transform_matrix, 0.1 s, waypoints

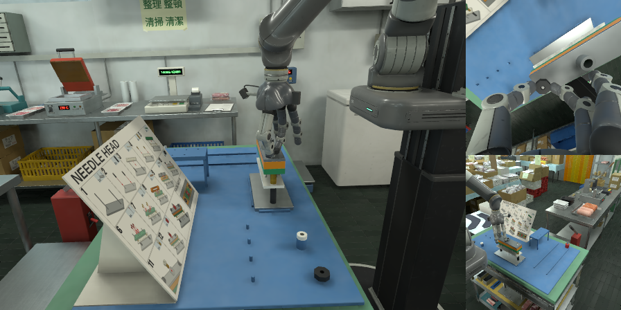R 437 147 193, 1 -1 -100, -56 -83 1, 25, tips 0 -26 176, 30 94 176, 0 22 178, -30 94 176. Base. Camera 541 902 458, 1 -94 -35, -100 0 -3
matrix: 0.829 -0.559 0.009 0.437 -0.559 -0.829 -0.015 0.147 0.015 0.007 -1.000 0.193; gripper: 0.025; thumb: 0.000 -0.026 0.176; index: 0.030 0.094 0.176; middle: 0.000 0.022 0.178; ring: -0.030 0.094 0.176
base: 0.000 0.000 0.000

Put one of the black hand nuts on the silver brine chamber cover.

matrix: 0.829 -0.560 0.010 0.438 -0.560 -0.829 -0.015 0.146 0.016 0.007 -1.000 0.192; gripper: 0.032; thumb: 0.000 -0.030 0.176; middle: 0.000 0.026 0.178; ring: -0.030 0.095 0.176
base: 0.000 0.000 -0.001
